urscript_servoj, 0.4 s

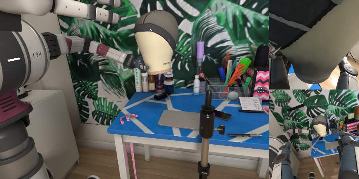R joints 144 56 47 113 26 -46 4, 461 -79 536, -2 100 -7, 98 1 -22, 126, tips 0 -75 145, 23 74 147, 0 74 147, -23 74 147. L joints 98 102 64 106 26 -39 -39, 507 436 314, 78 -62 3, -62 -78 0, 118, tips 0 67 146, 23 -75 145, 0 -69 147, -23 -64 147. Torso joints 214. Camera 637 -337 475, -29 89 -34, 96 28 -9
servoj([2.5078, 0.9850, 0.8194, 1.9746, 0.4539, -0.8087, 0.0704]) # right
rq_move(0) # right
set_thumb([0.000, -0.075, 0.145]) # right
set_index([0.023, 0.074, 0.147]) # right
set_middle([0.000, 0.074, 0.147]) # right
set_ring([-0.023, 0.074, 0.147]) # right
servoj([1.7106, 1.7721, 1.1085, 1.8547, 0.4478, -0.6872, -0.6854]) # left
rq_move(16) # left
set_thumb([0.000, 0.067, 0.146]) # left
set_index([0.023, -0.075, 0.145]) # left
set_middle([0.000, -0.069, 0.147]) # left
set_ring([-0.023, -0.064, 0.147]) # left
set_torso([0.214])

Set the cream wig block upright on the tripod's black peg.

servoj([2.5078, 0.9877, 0.8182, 1.9760, 0.4527, -0.8101, 0.0697]) # right
servoj([1.7423, 1.5073, 1.1295, 1.7451, 0.4527, -0.6918, -0.6112]) # left
rq_move(45) # left
set_thumb([0.000, 0.038, 0.149]) # left
set_index([0.023, -0.068, 0.148]) # left
set_middle([0.000, -0.052, 0.151]) # left
set_ring([-0.023, -0.044, 0.150]) # left
